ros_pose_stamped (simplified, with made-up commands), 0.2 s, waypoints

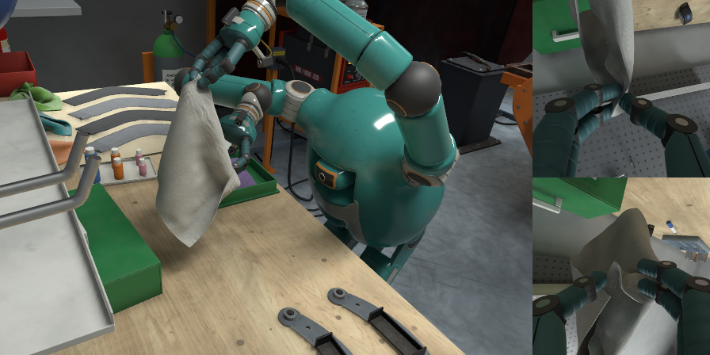R 546 23 206, 81 49 -31, -57 77 -29, 31, tips 0 -23 145, 12 25 146, -12 25 146. L 596 56 400, 78 10 -62, 8 96 25, 0, tips 0 6 143, 12 -8 146, -12 -7 145. Base. Camera 978 697 654, -56 -66 -51, -79 61 7
right_pose: {position: {x: 0.5460, y: 0.0228, z: 0.2060}, orientation: {x: -0.333, y: 0.737, z: 0.070, w: 0.584}}
right_gripper: {position: 0.0311}
right_thumb: {thumb_x: 0.0000, thumb_y: -0.0234, thumb_z: 0.1452}
right_index: {index_x: 0.0115, index_y: 0.0247, index_z: 0.1465}
right_middle: {middle_x: -0.0115, middle_y: 0.0249, middle_z: 0.1461}
left_pose: {position: {x: 0.5956, y: 0.0562, z: 0.4004}, orientation: {x: 0.089, y: 0.896, z: 0.098, w: 0.423}}
left_gripper: {position: 0.0000}
left_thumb: {thumb_x: 0.0000, thumb_y: 0.0056, thumb_z: 0.1433}
left_index: {index_x: 0.0115, index_y: -0.0079, index_z: 0.1459}
left_middle: {middle_x: -0.0115, middle_y: -0.0073, middle_z: 0.1449}
base: {forward: 0.0000, left: 0.0000, turn_left: 0.000}

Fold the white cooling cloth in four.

right_pose: {position: {x: 0.5541, y: 0.0270, z: 0.2030}, orientation: {x: -0.333, y: 0.737, z: 0.070, w: 0.585}}
right_gripper: {position: 0.0297}
right_thumb: {thumb_x: 0.0000, thumb_y: -0.0245, thumb_z: 0.1452}
right_index: {index_x: 0.0115, index_y: 0.0236, index_z: 0.1462}
right_middle: {middle_x: -0.0115, middle_y: 0.0229, middle_z: 0.1461}
left_pose: {position: {x: 0.5952, y: 0.0565, z: 0.4008}, orientation: {x: 0.089, y: 0.896, z: 0.098, w: 0.424}}
left_thumb: {thumb_x: 0.0000, thumb_y: -0.0012, thumb_z: 0.1396}
left_index: {index_x: 0.0115, index_y: 0.0011, index_z: 0.1420}
left_middle: {middle_x: -0.0115, middle_y: -0.0015, middle_z: 0.1421}
